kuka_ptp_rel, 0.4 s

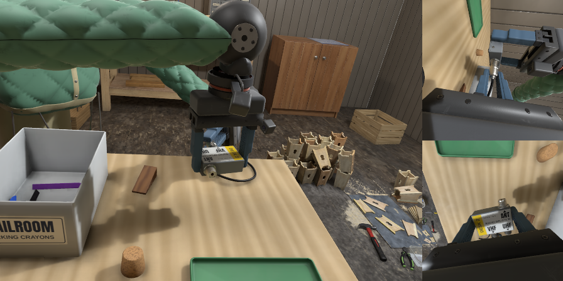R joints 95 24 -88 79 -88 94 82, 909 -39 107, 3 -1 -100, -45 -89 0, 75. L joints 47 31 -40 103 91 -40 -129, 849 -5 106, 35 -93 -11, -8 -15 98, 17. Torso joints 521. Camera 1194 -401 372, -58 68 -44, 72 69 10

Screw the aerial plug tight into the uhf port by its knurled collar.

R: GRIP(62.0)
L: PTP_REL {A1 -0.75, A2 0.87, A3 0.16, A4 1.72, A5 -0.60, A6 0.31, A7 1.05}
L: GRIP(11.2)
